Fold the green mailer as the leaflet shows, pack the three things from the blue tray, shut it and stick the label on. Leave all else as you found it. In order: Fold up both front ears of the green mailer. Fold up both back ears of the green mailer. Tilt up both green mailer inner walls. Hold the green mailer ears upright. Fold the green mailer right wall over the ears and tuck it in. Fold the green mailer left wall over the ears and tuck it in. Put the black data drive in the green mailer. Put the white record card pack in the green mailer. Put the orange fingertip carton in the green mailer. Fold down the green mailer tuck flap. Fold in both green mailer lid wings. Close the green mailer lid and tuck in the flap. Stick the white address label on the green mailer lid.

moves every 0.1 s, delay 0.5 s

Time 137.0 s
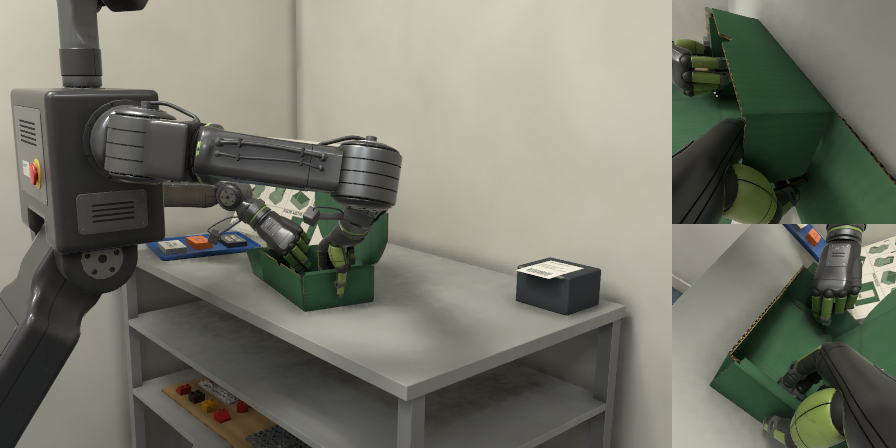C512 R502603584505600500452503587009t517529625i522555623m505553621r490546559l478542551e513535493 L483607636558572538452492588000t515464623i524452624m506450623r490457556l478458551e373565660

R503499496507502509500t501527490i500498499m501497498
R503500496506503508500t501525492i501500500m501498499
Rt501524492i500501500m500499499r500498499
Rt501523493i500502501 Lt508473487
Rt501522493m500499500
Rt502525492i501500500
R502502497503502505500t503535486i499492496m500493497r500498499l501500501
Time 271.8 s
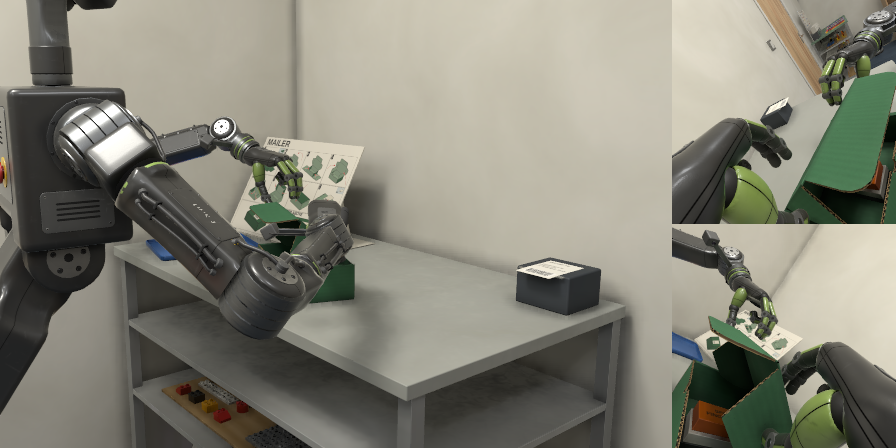C512 R491580593490566574502425567044t515517624i523576626m506576625r490540566l478539559e479570469 L471569640530592475418538543053t515487624i524419626m506419625r490460566l478461560e365551666

L504504478493490510500
L506507475490490509500t501505500i500496500m500495500
L507510472488491509500i500497500
Ri499498500 L507513471487491509500t501506500i500495500m500495500
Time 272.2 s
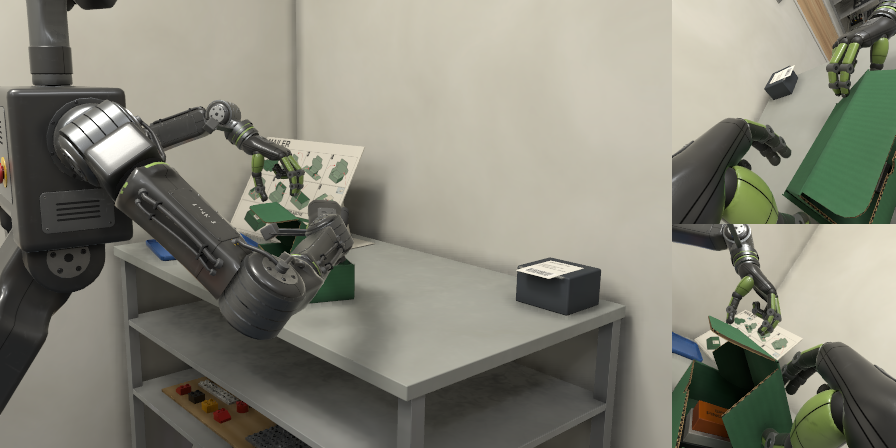C512 R491580593490566574502425567044t515517624i524576626m506576625r490540566l478539559e479570469 L470565637517598488407520530059t515490624i524416626m506416625r490460566l478461560e369545667

L508514471486491508500
L506511476488492506500t500503500
L502505487494496503500
hold
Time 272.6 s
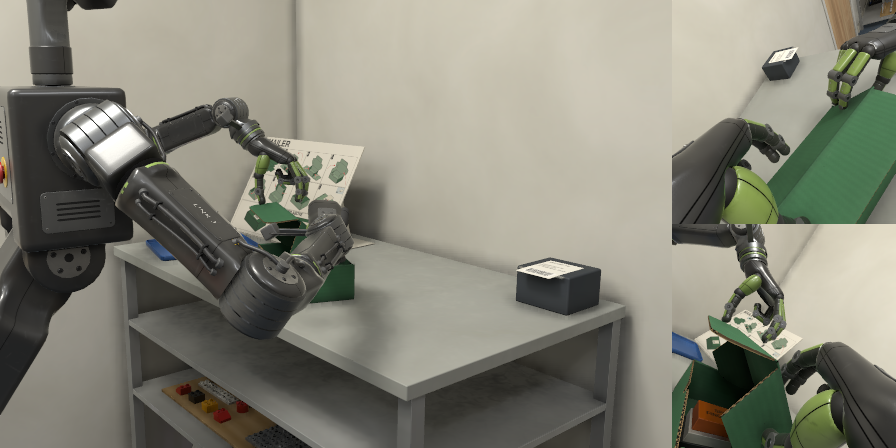C512 R491580593490566574502426567044t515517624i524576625m506576625r490540566l478539559e479570469 L472567628505598480401508514068t514495624i524412626m506412625r490460566l478461560e377545666

L499499500t500499501
Lt500498501
Ri500500501
Lt500496500i500502500m500502500
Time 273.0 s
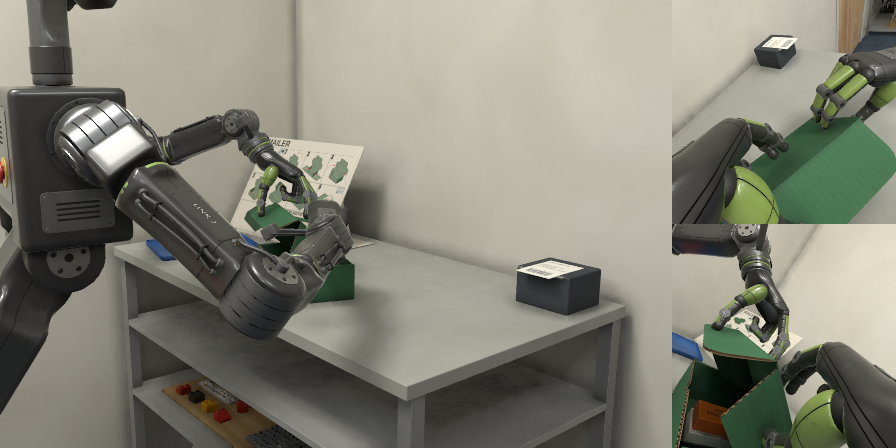C512 R491580593490566574502426567043t515517624i523575625m506576625r490540566l478539559e479570469 L475573615497592461400497500079t515502624i524407626m507407625r490460566l478461560e384549663

L497501500501501497500
L495504500502503495500i500504500m500504500e491500502
Ri501500499 L494505500503504494500t500495500
L494505500503504494500t499497500i500501500
L493505500503504494500t499486500i500506500m500507499r500499498l501500498
R499498498500500499500i500501500 L494504500502504494500t499473498i499513500m500513498r500500497
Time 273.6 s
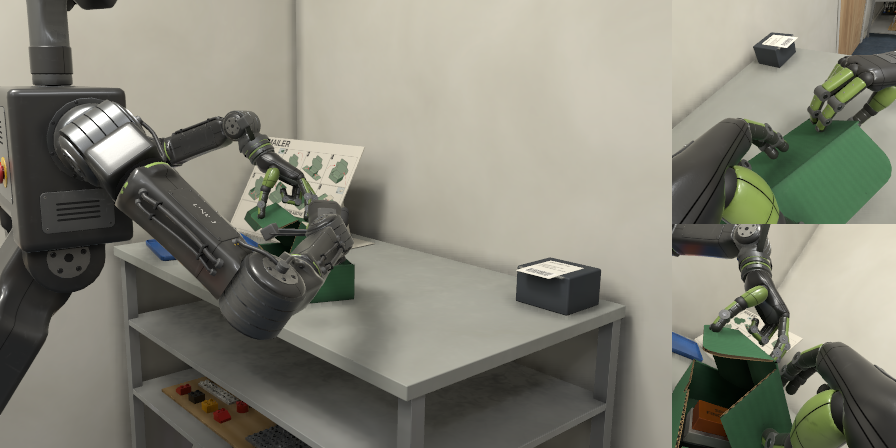C512 R491580592491566574502426567043t515517624i523576626m506576625r490540566l478539559e479570469 L475573615496592460400496500079t515501625i524407626m507407625r490460566l478461560e384550663

R496492489498500498500e505485488 L496503500501503496500t499475498r500500497l501500497
R494486478495499497500t500497500i499504500m500503500e508472477 Lt499489499i500504500m500506500r500500497
R500486478491496496500e513465483 Lt498504500i500496500m500499501r500500497l500500498
R507489484487493495500t500495500i500505500m500505500 Lt498511501i501493500m500495501r500500497l500500498
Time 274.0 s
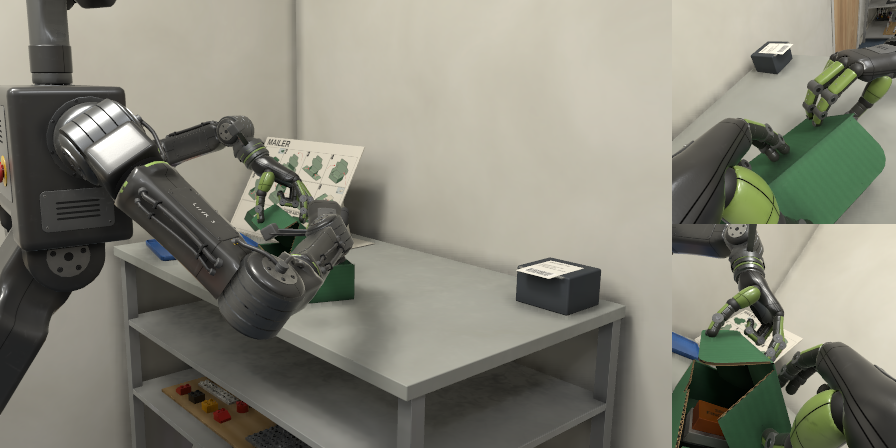C512 R491580592491566574501425567043t515517624i524575625m506576625r490540566l478539559e478570469 L473575615502593463400504505071t517497625i524411626m506411625r490460566l478461560e380550664

R512490488484493495500 Lr500499498l500499498
R512492490484493496500t501496500i500504500m500504500 Lt498511500i500496500m500495501r500500505l500500504
R513493493485494496500t501496500i500503500m500503500 Lt498509499
R508496496491496498500 Lt497507499m500498500
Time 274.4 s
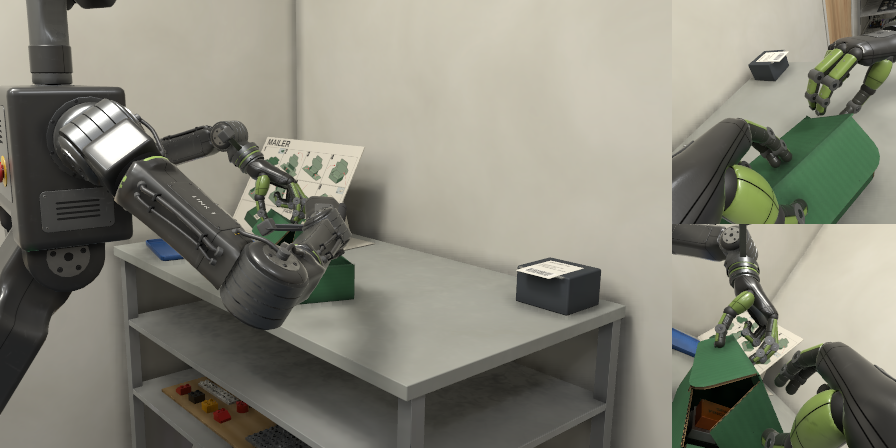C512 R490577588492569572499428569045t515517624i524577625m506577625r490540566l478539559e480564464 L472576615506593465401509509043t518478624i523421626m507420624r490460563l479461557e376551664

Lt497504499
Ri500501500m500501500
hold
R500499500499500500500 Lt498499500
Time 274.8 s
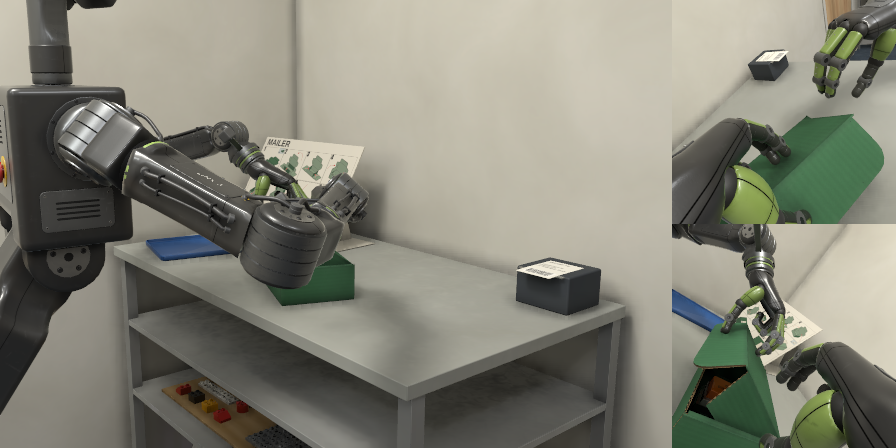C512 R495574581491583554487445582055t515512624i524582625m506582625r490540566l478539559e487551463 L472576615505593465401509509060t517490625i524414626m507415625r490460561l479460555e377552664

R502498500496499499500 L498499500t499498500
R506497502494498498500t500498500i500503500m500503500 L497499500
R512499504492497498500 Lt499497500
R517502507492497498500t500495500i500505500m500505500
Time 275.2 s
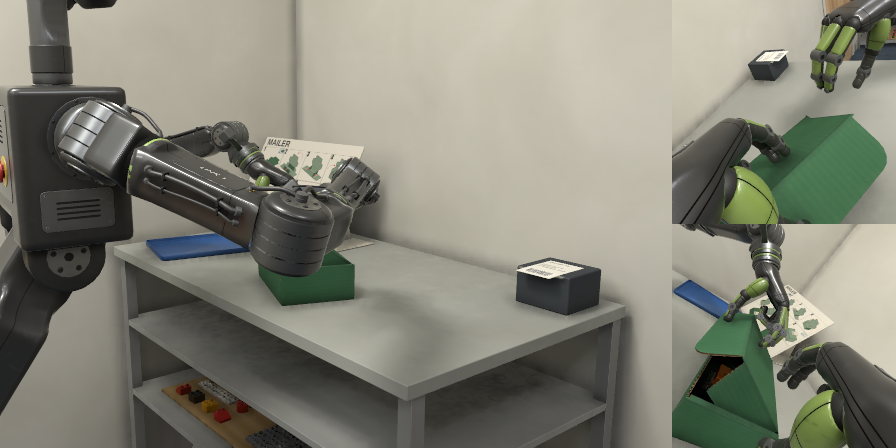C512 R497574579491588547484452586060t515509624i524584625m507584625r490540566l478539559e488549465 L472576615505593465401509509068t515497624i523413626m507413625r490460566l479461559e377552664

R519504511493497498500i500503500 Lt499498501
R519505514493498498500t500494500i500505500m500505500 Lt499497501
R518506517494498498500i500503500
R515507521495498498500t500495500i500505500m500505500 Lt499497500
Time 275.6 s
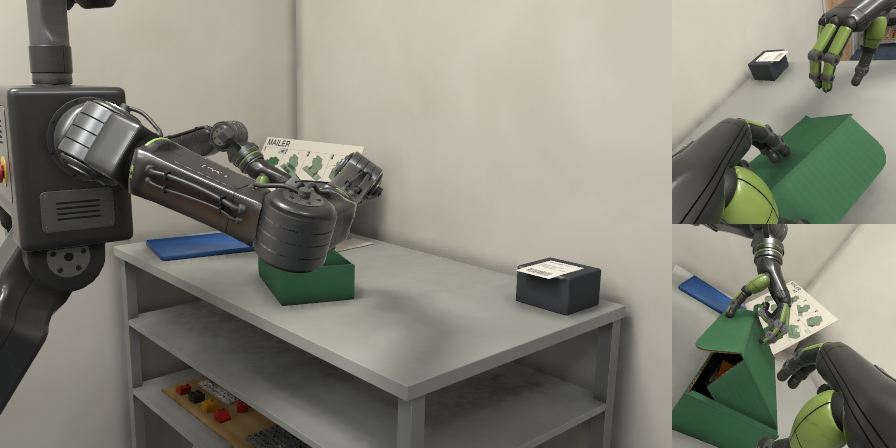C512 R499573580491590543482457588061t515509624i524585625m507585625r490540566l478539559e490548467 L471576615505594465401509509067t515496624i523413626m507413625r490460566l479461559e376551664

R511508526495499498500i500503500
R506509531495500498500t500495500i500505500m500504500 Lt499497500
R501509535495500498500i500503500
R495510539495500498500t500496500i500504500m500504500e502495543 Lt499496500
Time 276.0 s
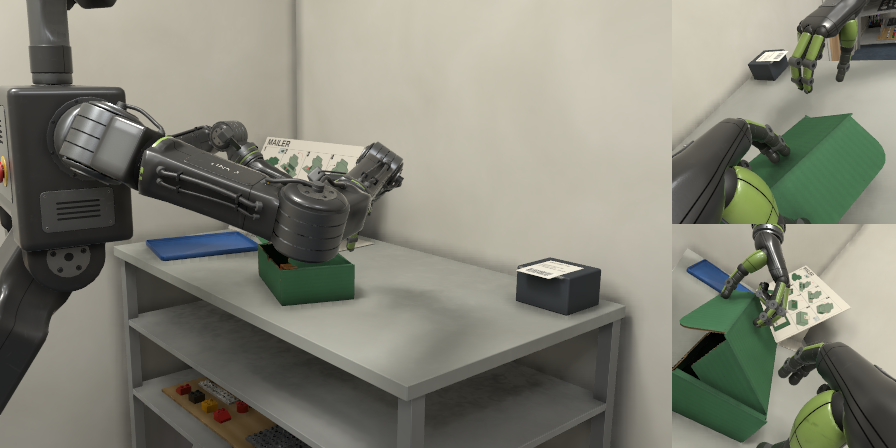C512 R507575584492595532477467592071t515504624i524590625m507590625r490540566l478539559e494547478 L471576615505594465401509509066t515495624i523413626m507413625r490460566l479461559e376551664

R491510544496500498500
R489511546496500498500t500496500i500504500m500505500 Lt500496500
R487511547496500498500
R489508537496500499500
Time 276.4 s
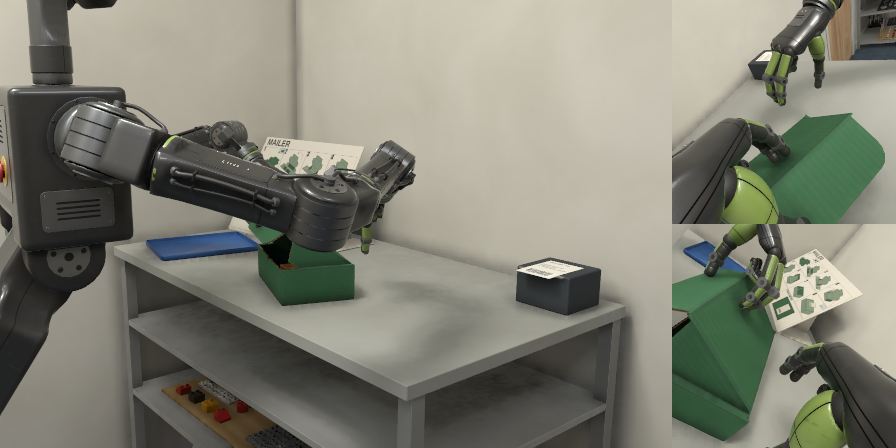C512 R513579595493597524474475593082t515498624i524595625m507595625r490540566l478539559e497547493 L471576615505594465401509509066t515494625i523413626m507413625r490460566l479461559e376551664

R494503518
R499500503
Lt498498500
R500499498501500499500
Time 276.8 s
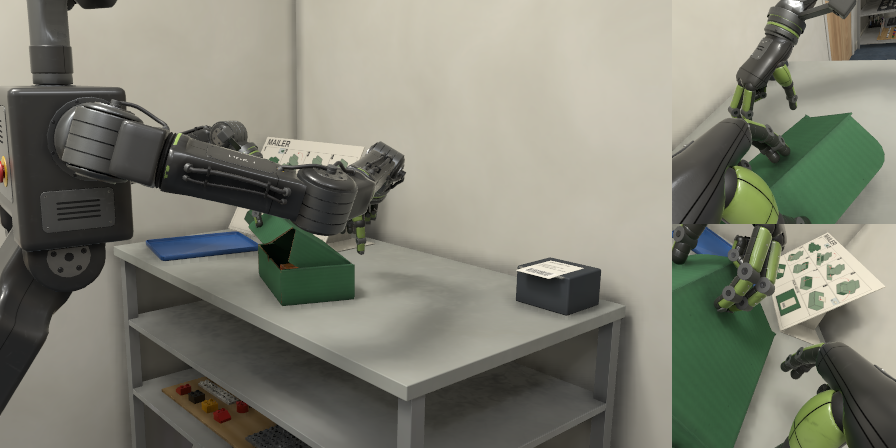C512 R510585613495598517473483595091t515494624i524600625m507600625r490540566l478539559e496546513 L471576615505594465401509509065t515493625i523413626m507413625r490460566l479461559e376551664

hold
R499499499
R498503498
R497511497
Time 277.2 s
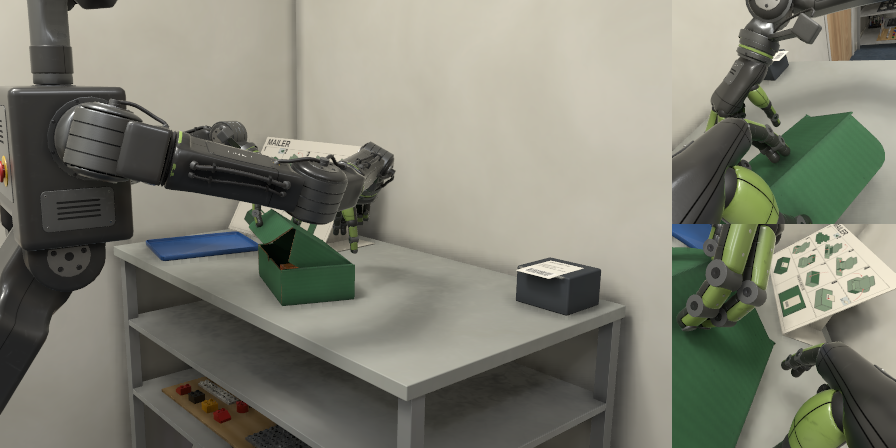C512 R508587624496599513473487595095t515492624i524602625m507602625r490540566l478539559e493545525 L471576615506593465401509509064t516492625i523413626m507413625r490460566l479461559e376551664

R496518497 Lt499499499
R495521497
R496517497500500501500e497507498 L500501499502500496500
R498508498 L499505498504500489500t499499500
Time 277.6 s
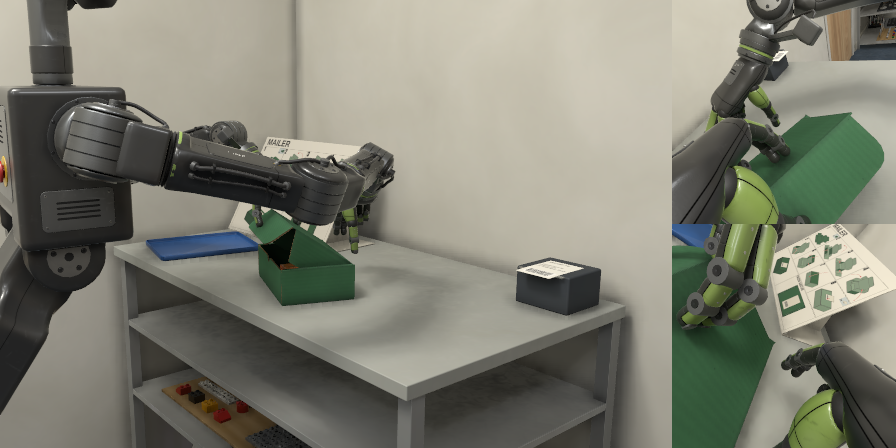C512 R508587623497599513473486595095t515491624i524602625m507602625r490540566l478539559e493545525 L471576615505593465401509509064t515493625i523413626m507413625r490460566l479461559e376551664

L497508498506501484500t499495501m500501500
L497508498507502482500t500491501i500502500m500503500r500500499l500500499
L498508498508502482500t500483499i500506499m499507499r500500497l500500497
L500508498508503482500t501474496i500511499m499511498l501500497
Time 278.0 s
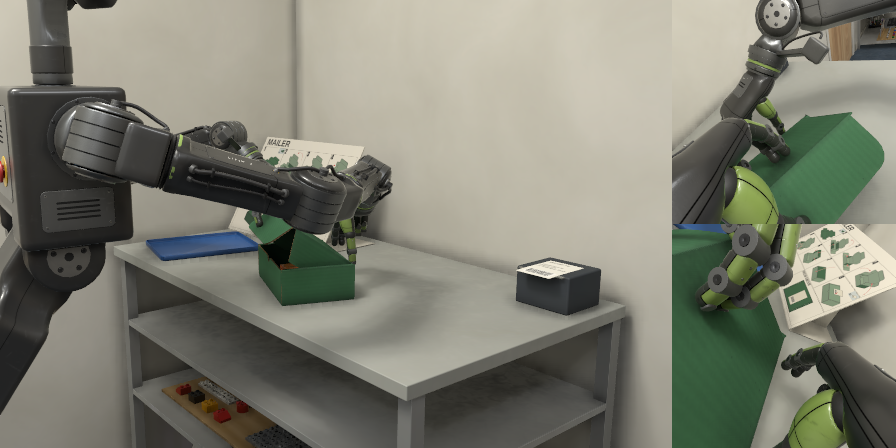C512 R507594623497599513473486595095t515491624i524602625m507602625r490540566l478539559e492549524 L471576615505593465401509509064t515493624i523413626m507413625r490460566l479461559e376551664

L501506498507503483500t501481497i500508500m500508499r500500497
L502503499507503486500t499493499i500503500m500501500r500500497l501499498
L503500500507503491500t498505501i500498500m500496501l500500498
L505496500506504496500r500499497l500500498
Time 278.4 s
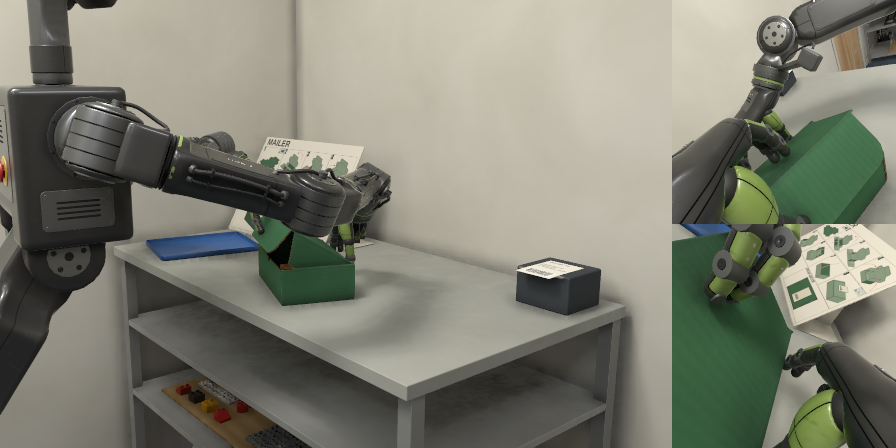C512 R506597622496599513473486595095t515492624i524602625m507602625r490540566l478539559e492550524 L471579615524593472405528511062t516491624i523414626m507414625r490460566l479461559e368555664

L507494501506504497500l500499499
L508493502507504495500t497500500r500499500l500499500
L507494501506503495500l500500501
Rt501500500i502501500 Lr500500502l500501502
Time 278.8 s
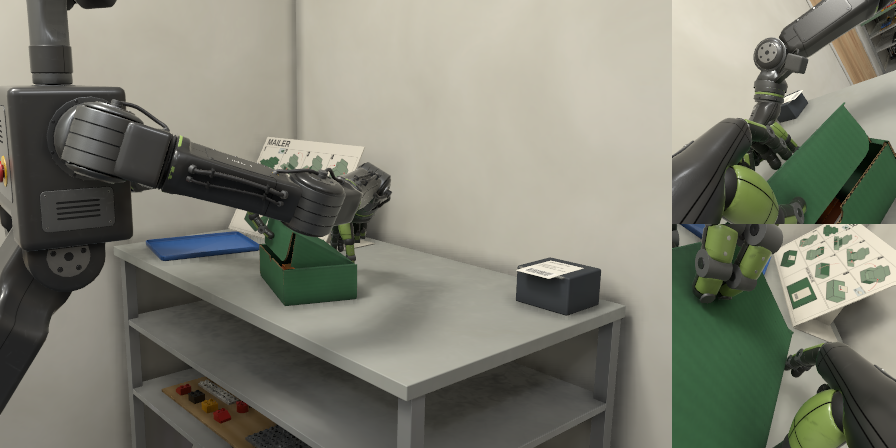C512 R506597622496599513473486595095t515491624i523602625m507602625r490540566l478539559e492550524 L472581615545587480415549519040t518477623i523420625m506423624r490460562l479460556e361560662

R498499498i503501500
Lr500500502
R499499499500500500500i503500500 L500499499500500500500
Rt501500499
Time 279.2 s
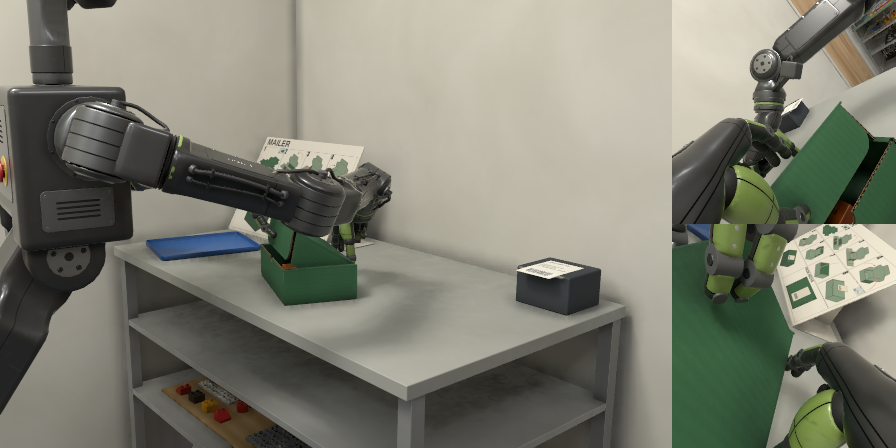C512 R507597622496599513474486595095t515492624i522602625m507602625r490540566l478539559e492550524 L475579616550586485419552528051t519484624i523417625m506418625r490459559l479459554e363558663

Rt501501499i503499500 L500499499
Rt501500500
Rt500499501
Ll501500501
